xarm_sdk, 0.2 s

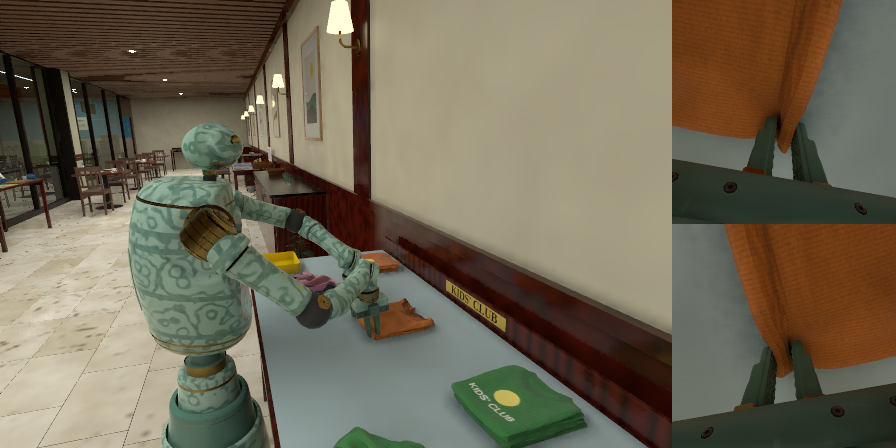R 528 -76 19, 11 0 -99, 99 3 11, 17. L 522 76 19, 12 1 -99, -99 -3 -12, 17. Base. Camera 125 -1171 659, 25 94 -23, 97 -26 -3
right.set_servo_cartesian([528.3, -75.5, 18.9, 173.6, 0.0, 92.0])
right.set_gripper_position(134)
left.set_servo_cartesian([521.6, 75.8, 18.7, -173.2, 0.2, -88.1])
left.set_gripper_position(130)
base.move(0.0, 0.0, 0.0)

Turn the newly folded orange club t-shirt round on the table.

right.set_servo_cartesian([530.1, -75.6, 15.5, 174.0, 0.3, 92.0])
right.set_gripper_position(80)
left.set_servo_cartesian([523.5, 75.7, 15.3, -173.7, -0.1, -88.1])
left.set_gripper_position(84)
base.move(0.1, 0.2, 0.0)
